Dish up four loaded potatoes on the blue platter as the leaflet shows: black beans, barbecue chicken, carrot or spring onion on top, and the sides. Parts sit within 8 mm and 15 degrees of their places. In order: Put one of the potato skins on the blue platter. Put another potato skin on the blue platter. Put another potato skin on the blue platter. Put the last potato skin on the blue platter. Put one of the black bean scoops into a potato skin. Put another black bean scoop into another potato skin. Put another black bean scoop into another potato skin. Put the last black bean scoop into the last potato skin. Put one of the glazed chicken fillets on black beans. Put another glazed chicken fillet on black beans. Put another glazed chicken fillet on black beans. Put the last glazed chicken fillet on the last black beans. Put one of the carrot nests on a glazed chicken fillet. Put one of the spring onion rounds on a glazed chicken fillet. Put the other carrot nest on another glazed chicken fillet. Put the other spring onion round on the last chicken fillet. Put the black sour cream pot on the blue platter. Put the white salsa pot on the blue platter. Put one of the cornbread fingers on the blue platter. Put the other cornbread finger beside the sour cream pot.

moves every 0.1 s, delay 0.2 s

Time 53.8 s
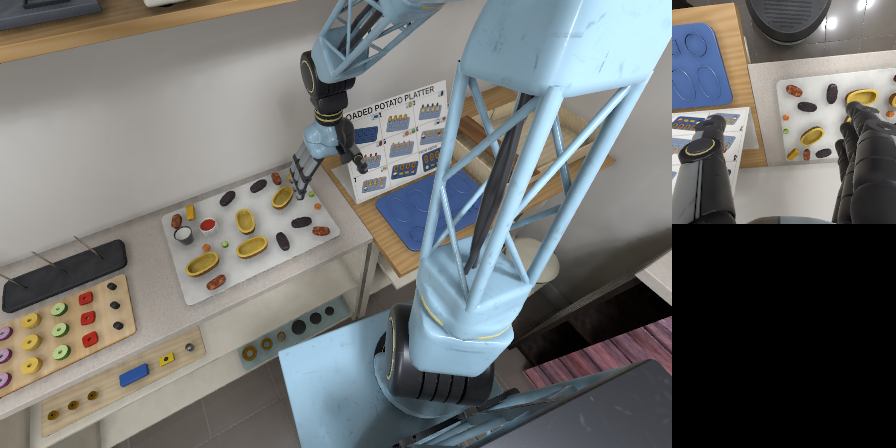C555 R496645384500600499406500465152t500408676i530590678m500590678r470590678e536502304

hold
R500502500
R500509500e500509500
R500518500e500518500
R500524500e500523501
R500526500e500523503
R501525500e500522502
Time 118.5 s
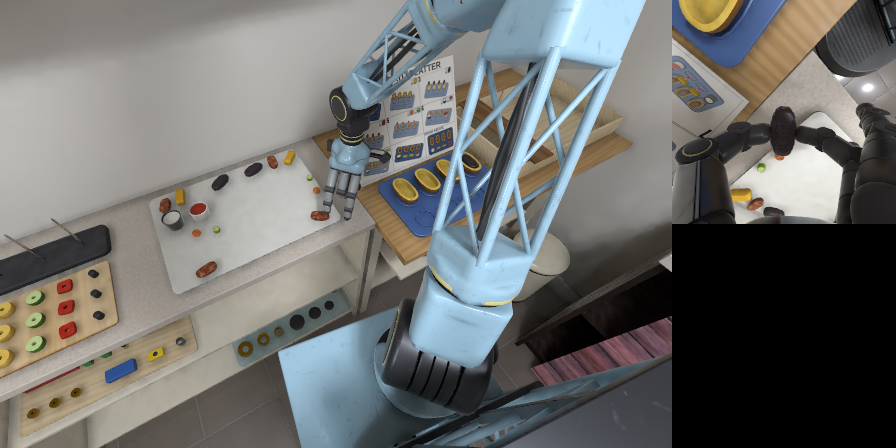C555 R512669397500600500461500408027t500473658i530601673m500523660r470601673e553513330

R543500508500519500500
R543501507500520499500
R543501507500520499500
R542501507500519499500
R537503507500517500500i500501499r500501500
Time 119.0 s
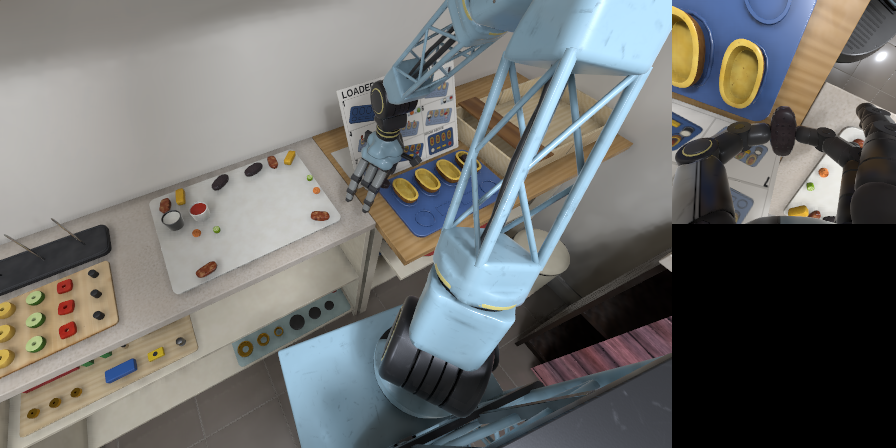C555 R534669401500600500431500428027t500473658i530601673m500523660r470602673e559513327

R531505505500515500500
R523507503500511499500
R515508502501507499500
R507505502
hold
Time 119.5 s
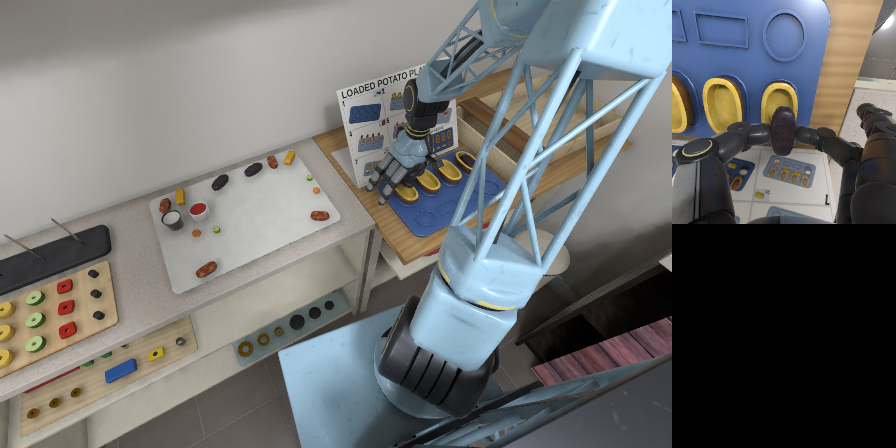C555 R553671404500600500413500451027t500473658i530602672m500523660r470603673e564515328

R500499500
hold
hold
R499507498500502500500
R499514497500504500500
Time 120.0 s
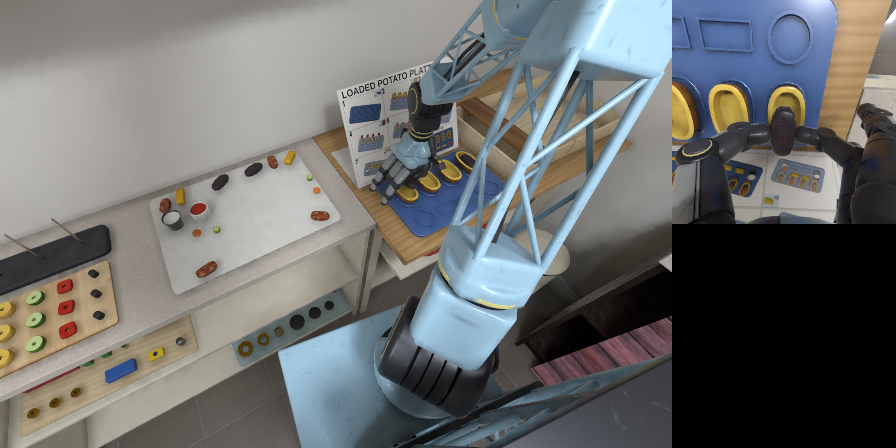C555 R554672404500600500412501453027t500473658i530602672m500523660r470603673e564515328

R499515498
R500511499t500502500m500497499
R500506499t500501500m500499500
R500503500t500499500m500501500
R500501500
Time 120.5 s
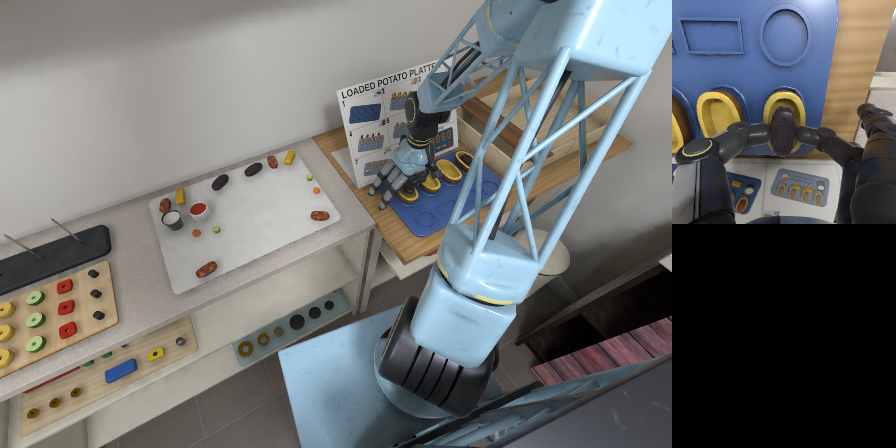C555 R554678403500600500410500456027t500473658i530602672m500523660r470603673e564517332

Rt500499500
Rt500499500m500501500
Rt500496500m500503500
Rt500492500i500507496m500508500r500507496
Rt500493500i500515491r500514491
Rt500496500i500517489r500516489
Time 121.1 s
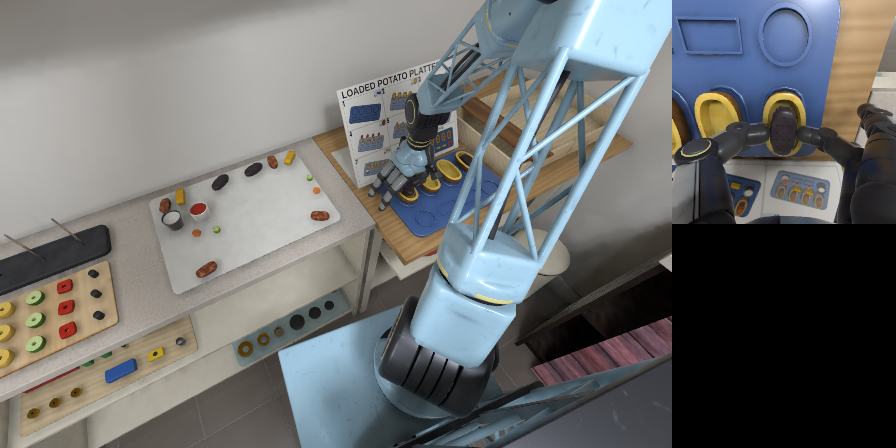C555 R554678403500600500410501456033t500470658i530602672m500526660r470603673e564517332

Rt500499500i500514490r500514490
R500499500i500509493r500509493
R499491500r500506495
R498483500500501501500i500504497r500503497
R493478498500506501500
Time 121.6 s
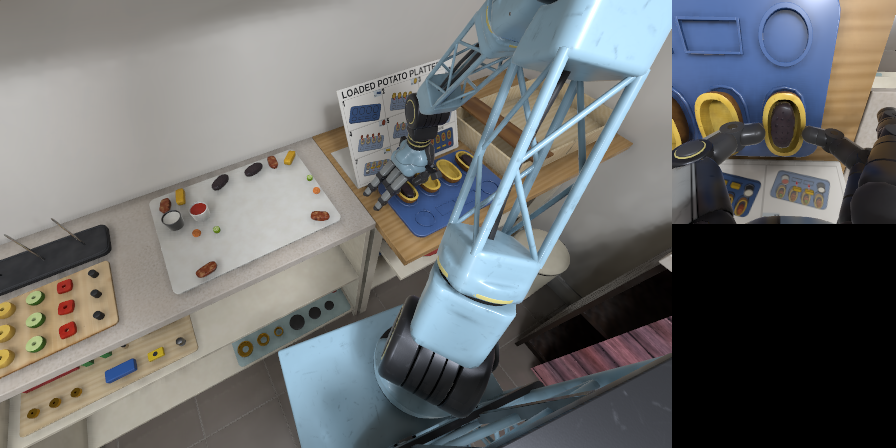C555 R554678403500600500410500456045t500465658i530622659m500533660r470623659e564516331

R487479496500511500500r500501499
R479484496500515500500r500504496
R476489495499518500500
R475494495499520500500r500504497
R474497495500520500500
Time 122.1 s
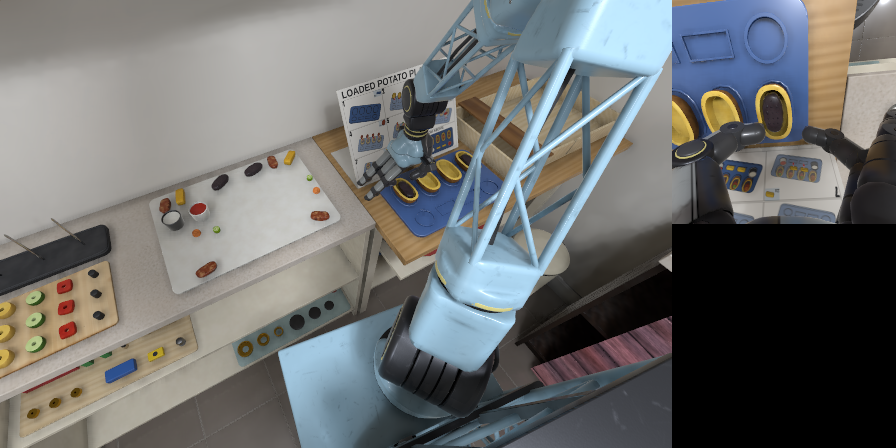C555 R549669402500600501405500469045t500465658i530625656m500533660r470622659e559512326

R474498495500520500500r500502498
R474499495500520501500
R475500495500520501500
R474500495499520501500
R474500496499520500500
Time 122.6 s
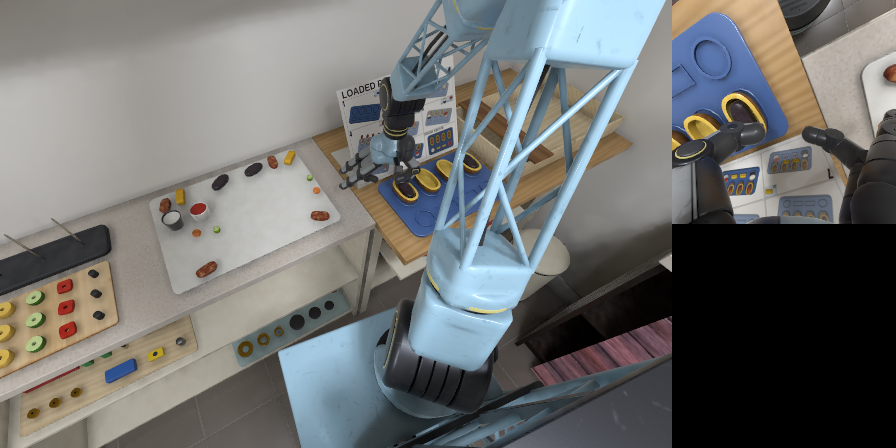C555 R536667399500600500400500505045t500465658i530625657m500533660r470625656e550510324

R474500497500519500500
R474500497500519500500
R474500497500520501500
R474500498500520501500
R474500498500520501500
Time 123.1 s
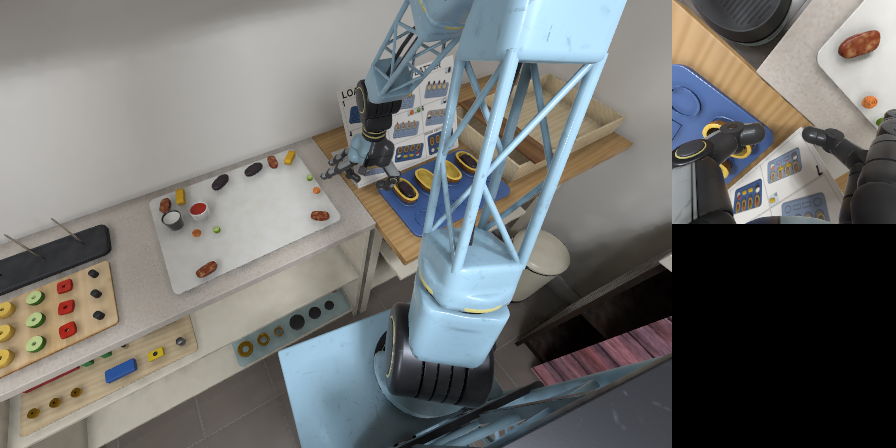C555 R522667397500600500408500540045t500465658i530625657m500533660r470625656e541510324

R474499499499519501500
R475500499499519500500
R474500500500520500500
R474500500500520501500
R474500500500520501500
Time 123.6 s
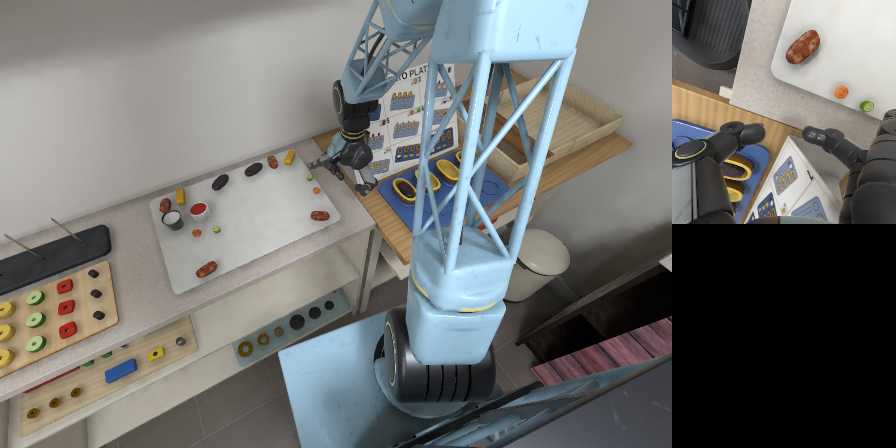C555 R509667396499600499429500570045t500465658i530625657m500533660r470625656e534510325

R475500501500520501500
R474500501500519501500
R474500501500519501500
R474500502500520500500
R473500503500520500500
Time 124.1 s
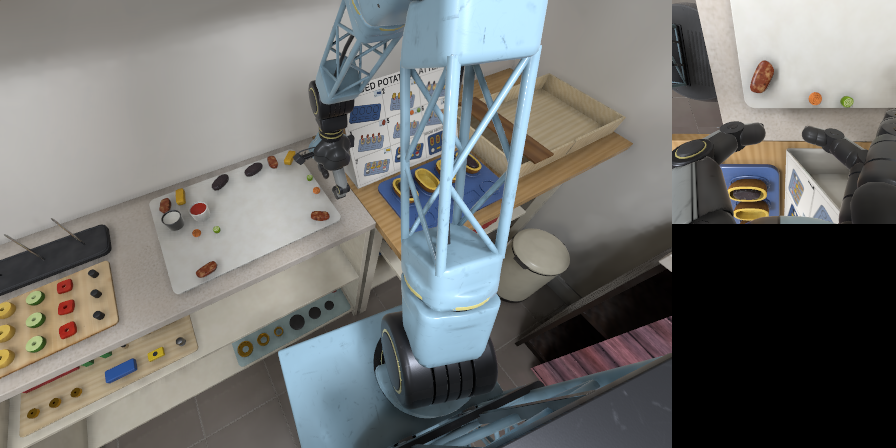C555 R495667397498600499459500591045t500465658i530625657m500533660r470625656e526511326

R474500503500520501500
R475500503500519501500
R475500504500519501500
R474500503500520501500
R474500504501520501500
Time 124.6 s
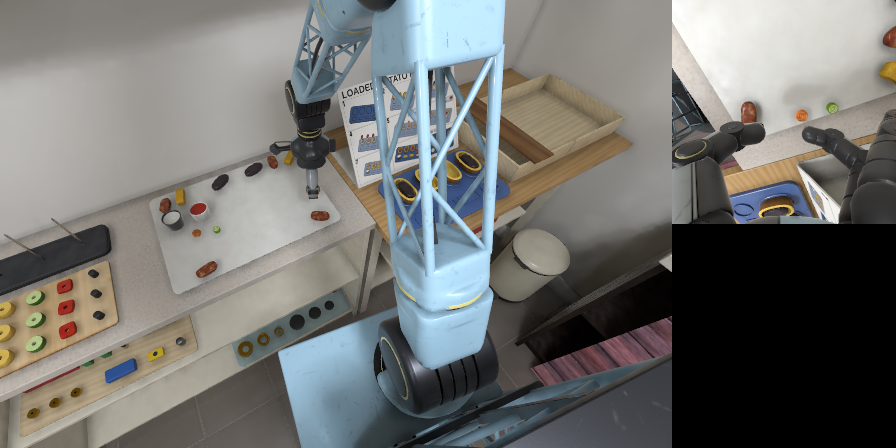C555 R482667398498600500494500600045t500465658i530625657m500533660r470625656e517513327

R474500504501520500500
R474500504500520500500
R474500505500519501500
R476499505500519501500
R475500505500520501500
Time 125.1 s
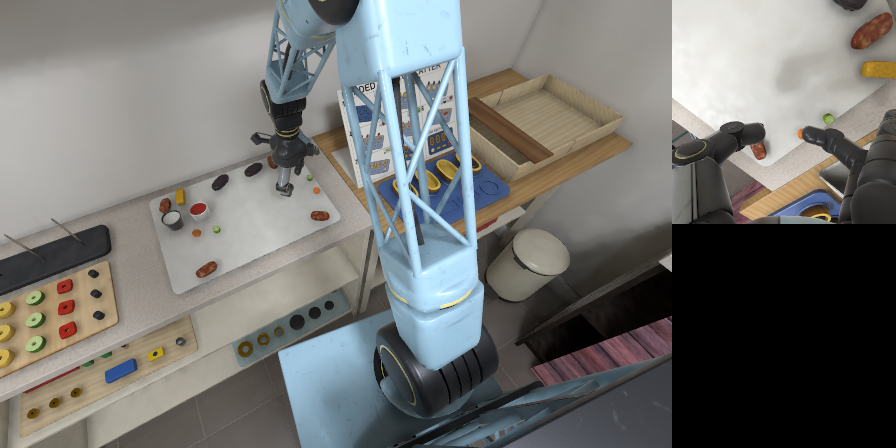C555 R468668400497600501531500595045t500465658i530625657m500533660r470625656e508515327

R474500505501520500500
R474500506501519500500
R475500506500519501500
R475500506500520501500
R475500506501520500500
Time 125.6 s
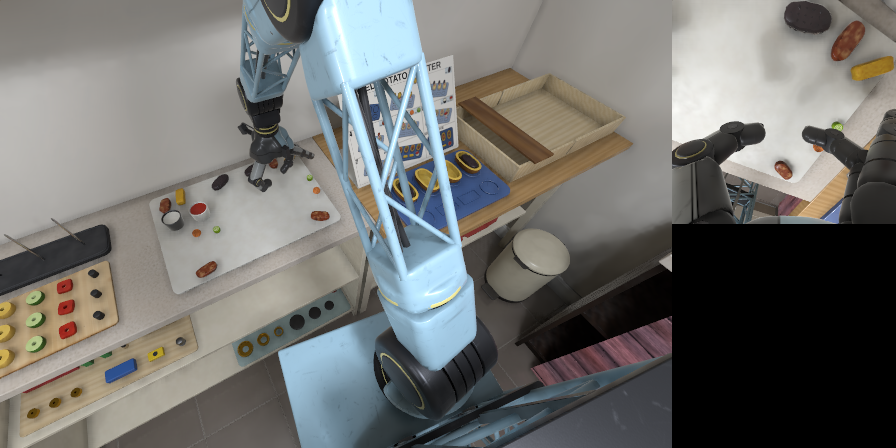C555 R455667403497600502562500578045t500465658i530625657m500533660r470625656e498518328

R474500505501520500500
R475500506501520501500
R475500506500519501500
R475500505500519500500
R474500506500520500500
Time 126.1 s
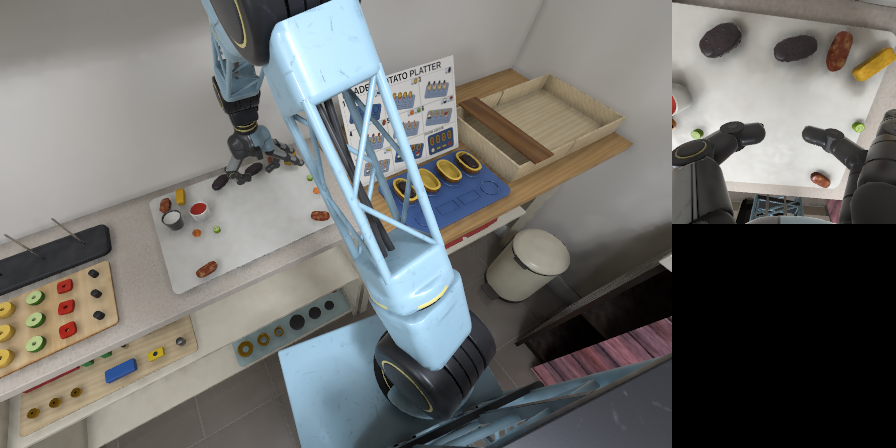C555 R442668406498600504586500550045t500465658i530625657m500533660r470625656e487523327

R475500506501520500500
R475500507501520500500
R474501506500519500500
R474501506500519500500
R476501506500520500500
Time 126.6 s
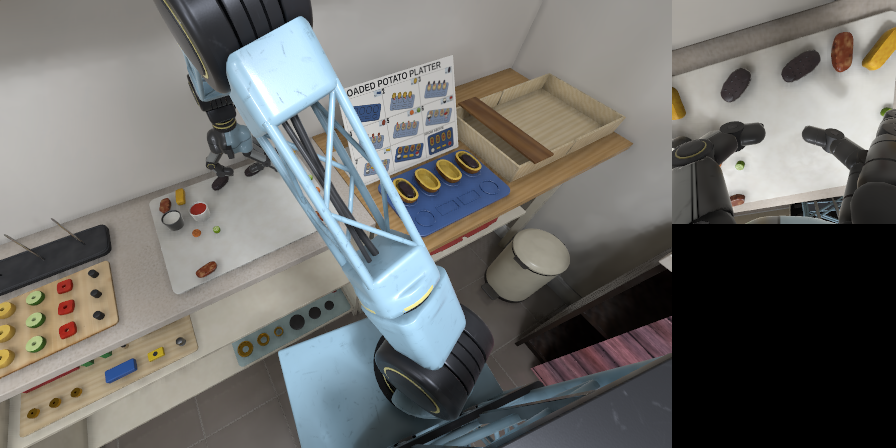C555 R429668410500600504599500516045t500465658i530625657m500533660r470625656e475529326

R475501505500520501500
R475503506500520501500
R475504506500519500500
R477505505501517500500
R481506504501514500500
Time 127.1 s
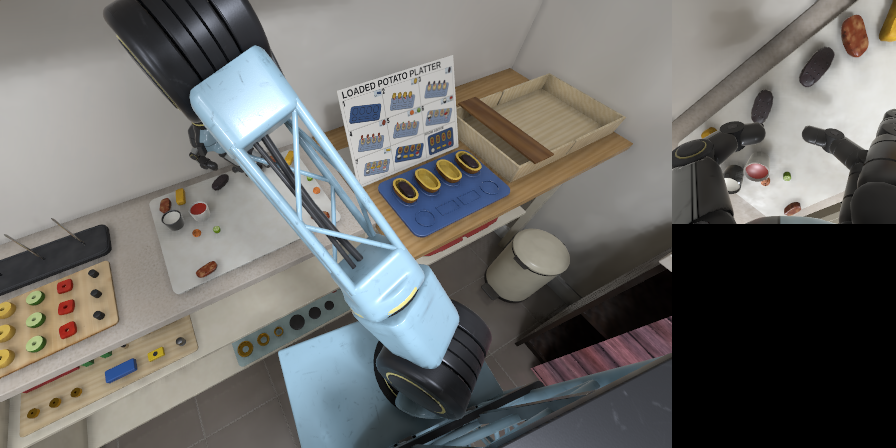C555 R414669413501600504597500476045t500465658i530625657m500533660r470625656e462539325

R487508503500510501500
R492509503500507501500
R497506502
R499502500
R500500500500500500500
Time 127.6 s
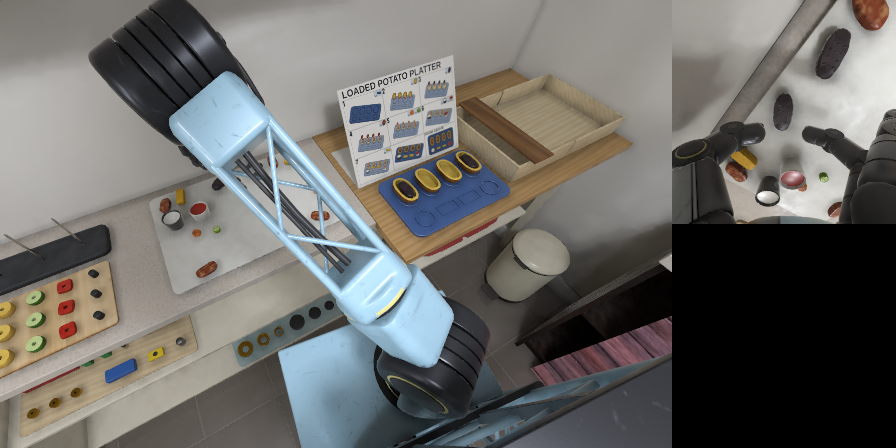C555 R407672415502600504590500457045t500465658i530625657m500533660r470625657e457544326

hold
hold
hold
hold
hold
R501508501500501500500t500501500m500499500
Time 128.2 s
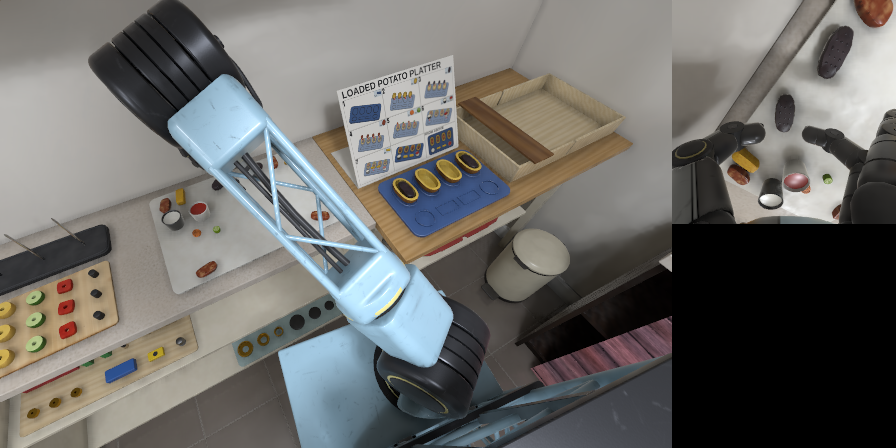C555 R407673415502600504590500457045t500465658i530625657m500533660r470625657e456545326

R502517502500502500500
R502527502500503500500
R501530501500503500500t500503500m500498500
R501525500t500506500m500495500e496511508
R500516500t500506500m500495500
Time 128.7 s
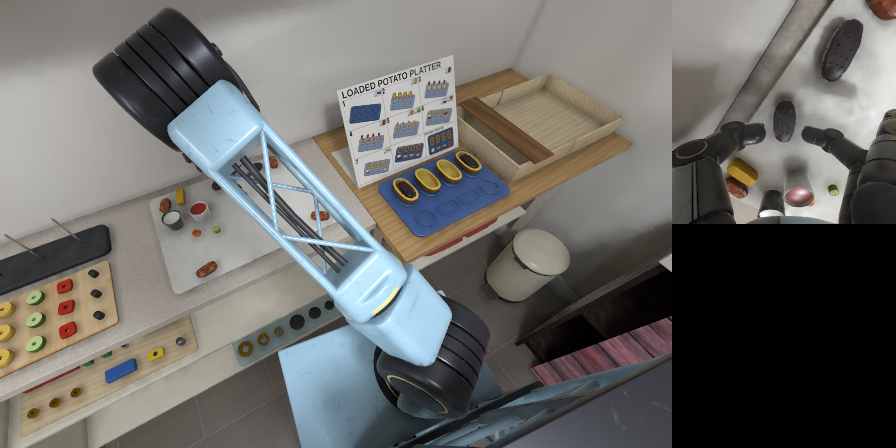C555 R407681416502600504589500454043t500466658i530625657m500532660r470625657e455548328

R501506500t500505500m500495500
R500501500m500495500
Rt500503500m500495500
Rm500495500
Rt500499499m500498499r500499501
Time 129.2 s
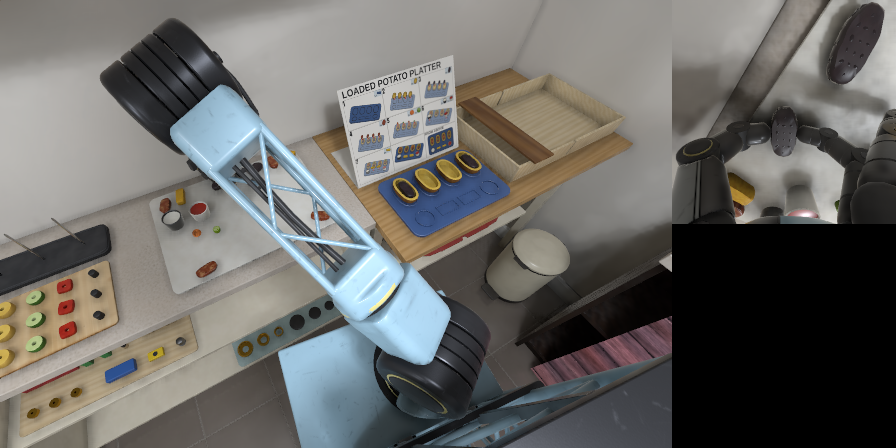C555 R407687416502600504588500453030t500472658i530625657m500525660r470625657e453551330

Rt500501499i500497502m500496498r500496504
Rt500503498i500493506m500493496r500493506
Ri500492506r500493506
R500498500t500505498i500492506m500493497r500492506
R500492500t500504499i500492506m500494499r500492506
R501483500i500492505m500495499r500492506
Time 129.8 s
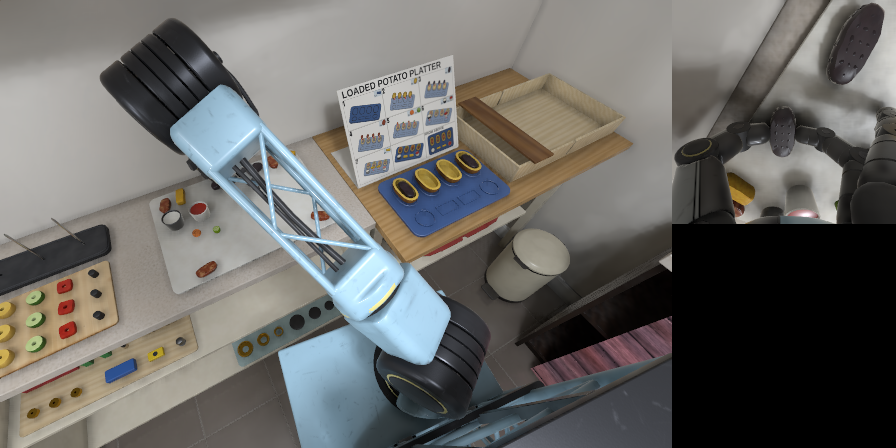C555 R407686416502600503588500453027t500472657i530617663m500522659r470619662e453551330

R505472499t500503499i500492505r500492505
R511465498500498500500i500492505m500496498r500492505
R526468495500495500500i500492505r500492505
R543475492500493499500i500493504r500492505
R554485490499492499500i500494503
